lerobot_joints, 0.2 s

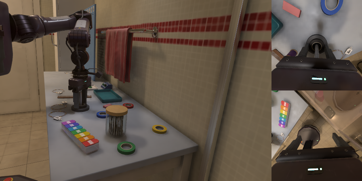R joints -19 145 38 116 -67 47 154, 418 -217 244, 0 0 -100, 0 -100 0, 110. L joints 119 59 -129 130 -71 3 157, 360 237 26, 0 0 -100, 1 -100 0, 54. Torso joints 592. Base. Camera 791 -435 316, -24 93 -26, 96 27 8
{"right_j1.pos": -18.7, "right_j2.pos": 144.6, "right_j3.pos": 38.1, "right_j4.pos": 116.1, "right_j5.pos": -67.3, "right_j6.pos": 46.9, "right_j7.pos": 154.1, "right_grip.pos": 100, "left_j1.pos": 119.3, "left_j2.pos": 58.7, "left_j3.pos": -128.6, "left_j4.pos": 129.9, "left_j5.pos": -70.5, "left_j6.pos": 3.1, "left_j7.pos": 157.5, "left_grip.pos": 49, "t1.pos": 591.6, "forward.pos": 0.0, "left.pos": 0.0, "turn_left.pos": 0.0}

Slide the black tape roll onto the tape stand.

{"right_j1.pos": -18.7, "right_j2.pos": 144.6, "right_j3.pos": 38.1, "right_j4.pos": 116.1, "right_j5.pos": -67.3, "right_j6.pos": 46.9, "right_j7.pos": 154.1, "right_grip.pos": 100, "left_j1.pos": 119.2, "left_j2.pos": 58.7, "left_j3.pos": -128.6, "left_j4.pos": 129.9, "left_j5.pos": -70.5, "left_j6.pos": 3.1, "left_j7.pos": 157.4, "left_grip.pos": 74, "t1.pos": 591.5, "forward.pos": -0.2, "left.pos": -0.1, "turn_left.pos": 0.0}
